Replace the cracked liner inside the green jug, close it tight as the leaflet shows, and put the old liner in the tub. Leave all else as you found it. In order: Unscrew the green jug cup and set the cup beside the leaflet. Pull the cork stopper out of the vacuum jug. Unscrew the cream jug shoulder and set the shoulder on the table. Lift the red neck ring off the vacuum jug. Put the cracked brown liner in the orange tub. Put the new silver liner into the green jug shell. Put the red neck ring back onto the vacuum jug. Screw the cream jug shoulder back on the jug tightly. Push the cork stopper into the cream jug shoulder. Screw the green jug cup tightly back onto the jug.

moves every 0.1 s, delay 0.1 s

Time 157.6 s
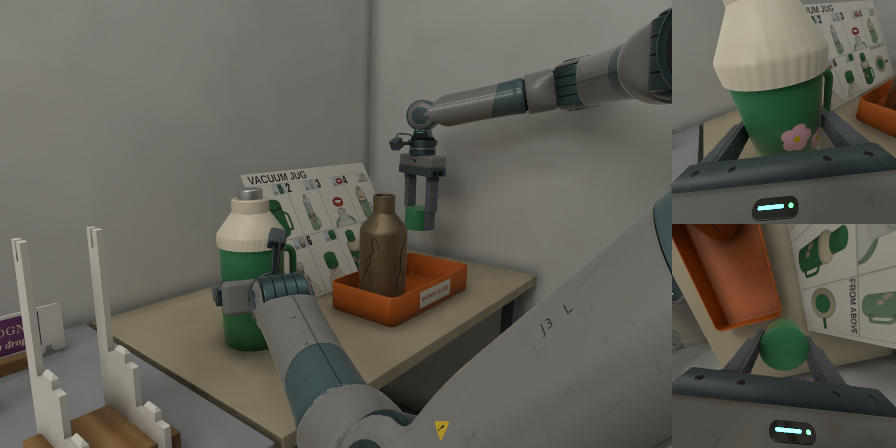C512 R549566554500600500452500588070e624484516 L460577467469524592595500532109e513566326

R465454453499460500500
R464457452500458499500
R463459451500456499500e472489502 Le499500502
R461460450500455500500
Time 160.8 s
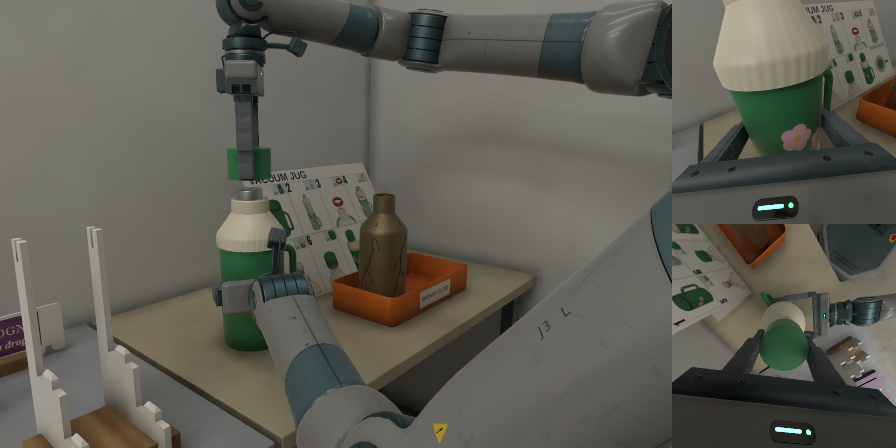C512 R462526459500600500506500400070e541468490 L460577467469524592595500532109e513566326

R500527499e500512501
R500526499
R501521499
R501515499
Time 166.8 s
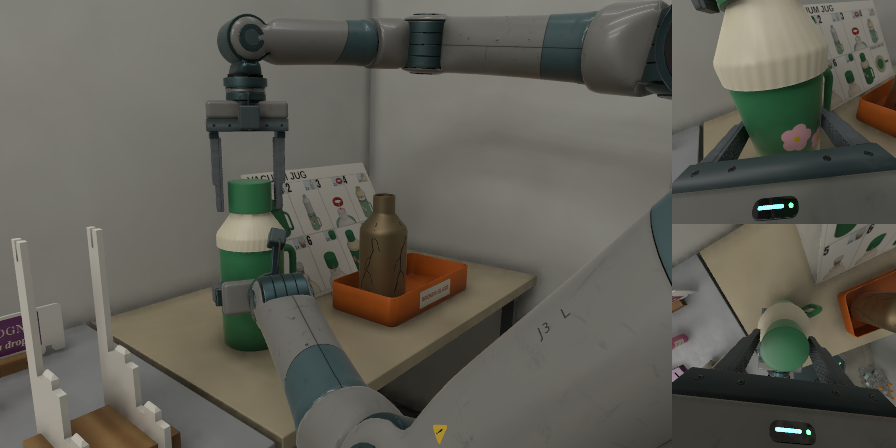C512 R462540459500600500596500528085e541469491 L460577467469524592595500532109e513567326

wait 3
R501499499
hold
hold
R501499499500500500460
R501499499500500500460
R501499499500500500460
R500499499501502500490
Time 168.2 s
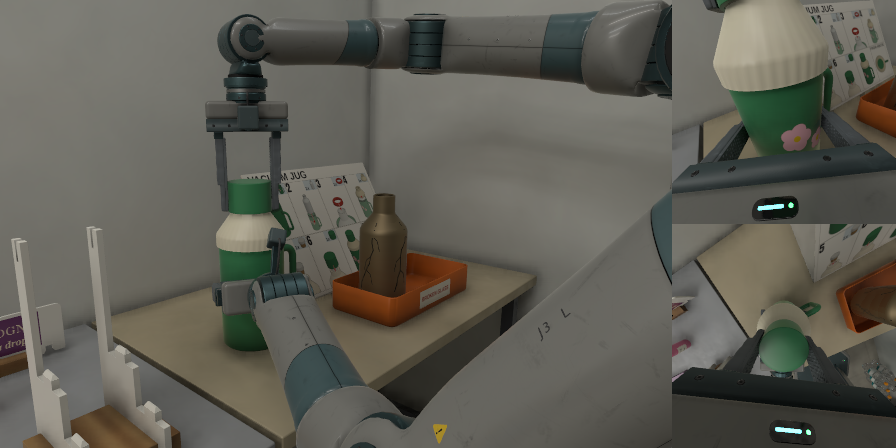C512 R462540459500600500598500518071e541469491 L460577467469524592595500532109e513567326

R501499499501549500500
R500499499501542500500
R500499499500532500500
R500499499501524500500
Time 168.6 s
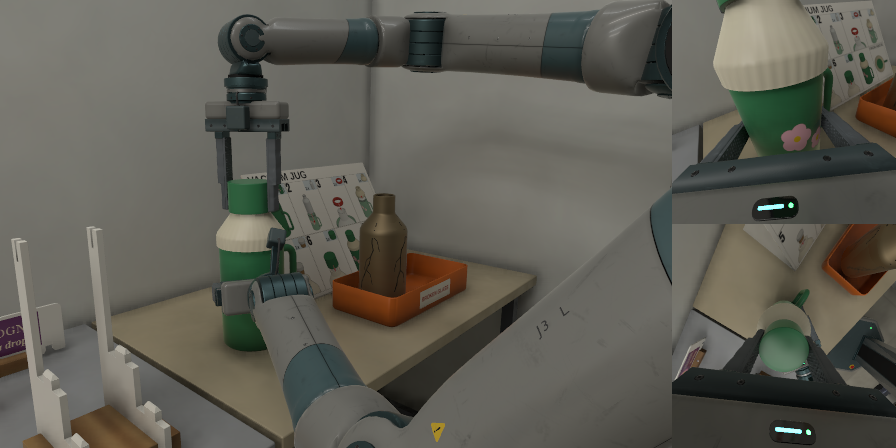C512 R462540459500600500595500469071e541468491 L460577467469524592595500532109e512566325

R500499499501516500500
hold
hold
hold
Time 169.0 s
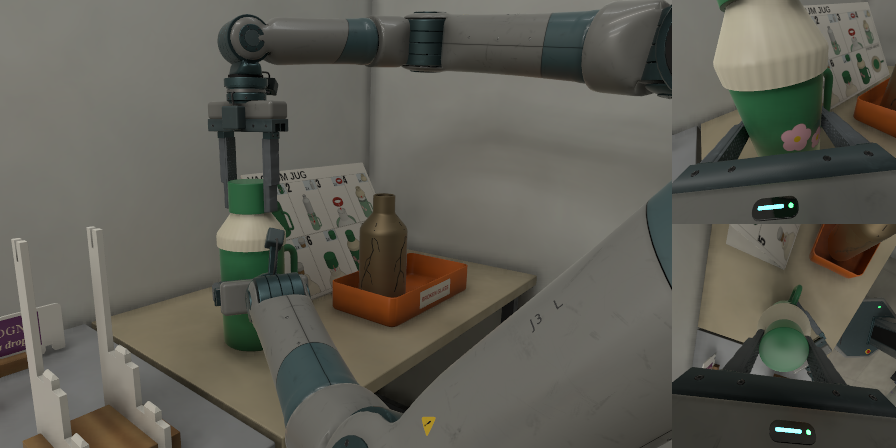C512 R462540459501600500588499452071e541468491 L460577467471524593596500530109e510565324

hold
R500499499500504501520 L499499499500496501519
Re498497498
hold
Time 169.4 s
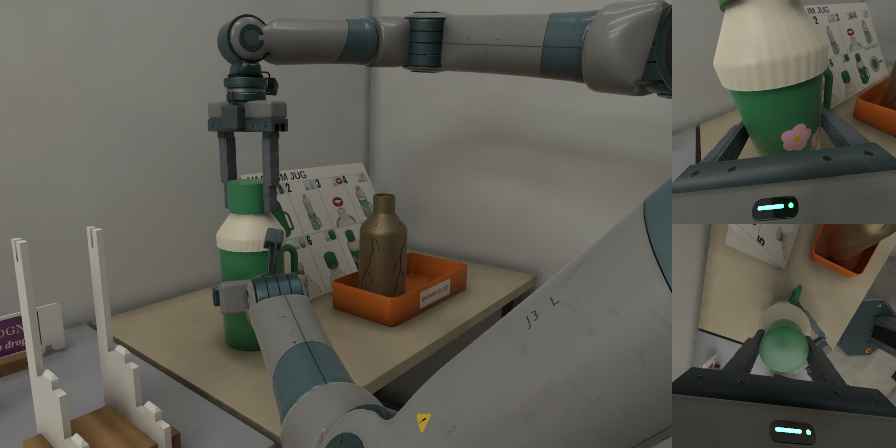C512 R462540459500600500587500452073e541468491 L460577466471524593596500529124e510565324

hold
R501496499 L501497497
R501486499501498500500 L504497488
R501473499501496500500 L509496478
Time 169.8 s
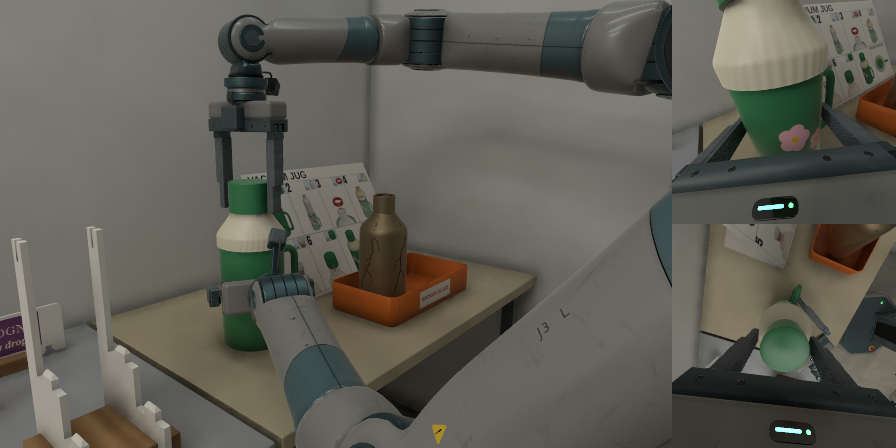C512 R462540459500600500586500449091e541467491 L460577467469524592595500532128e513567326

R502455498501492502503 L513495465
R505442496502488505510 L516492457
R514436494506476510500 L518489451
R525437490510465515507e538470519 L520486450
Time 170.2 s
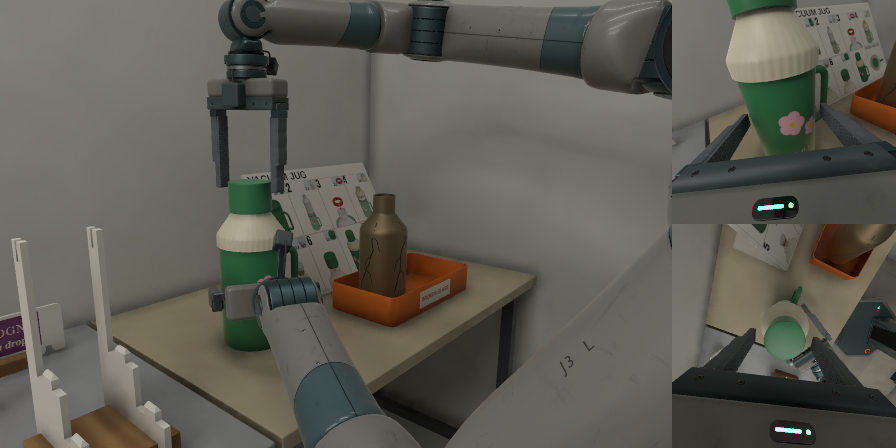C512 R462529459498600501589502455101e543462491 L463576458468524592595500533128e516571318

R536446488514457518500e548474525 L520484449
R543455485515456518500 L520482451
R542471484514464514500 L517484458
R536484486511474510500 L513487468
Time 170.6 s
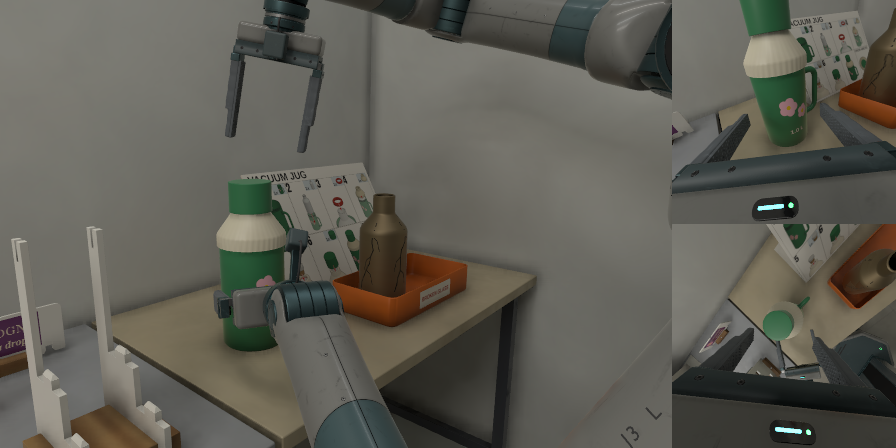C512 R471511456478597509597523496108e556453498 L469571442468524592594500533128e521576303

R523494490506485505500 L507491480e498500481
R512498494503493502503
R505500497
hold
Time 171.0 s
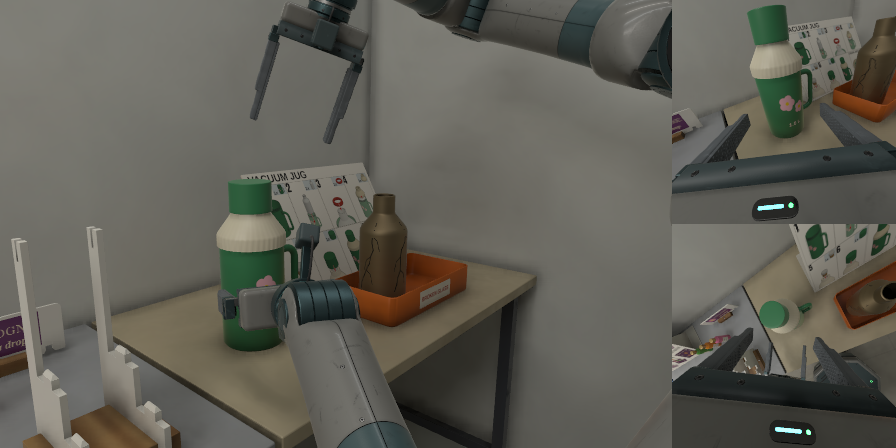C512 R480507453467594511593531521111e565452502 L472568434468524592594500533128e522577296

hold
hold
hold
hold
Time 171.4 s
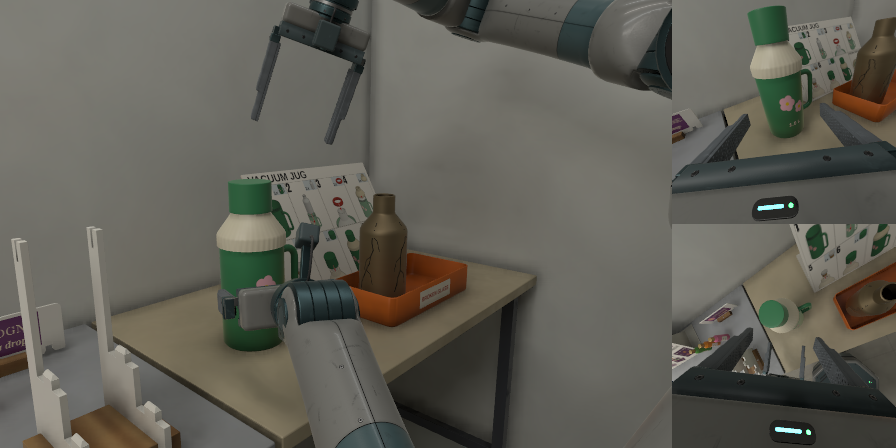C512 R481508453467594512593530521111e565452502 L472568434468524592595500533128e521577296

hold
hold
hold
hold
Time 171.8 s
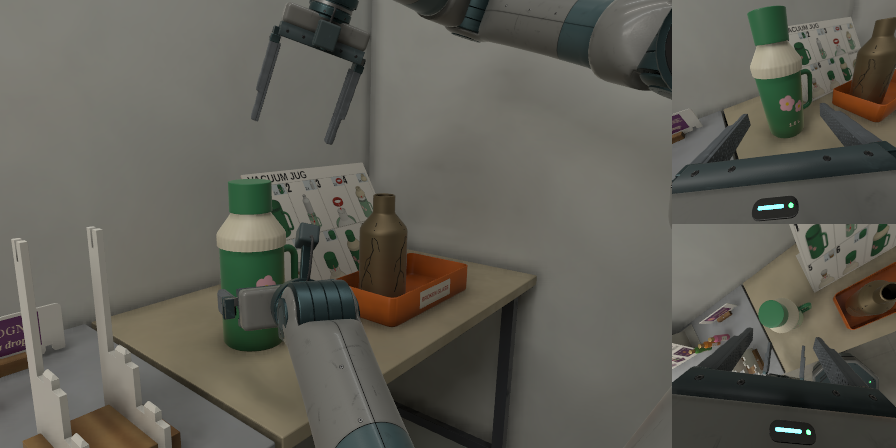C512 R481508453467594511593530521111e565452502 L472568434468524592595500533128e521577296

done
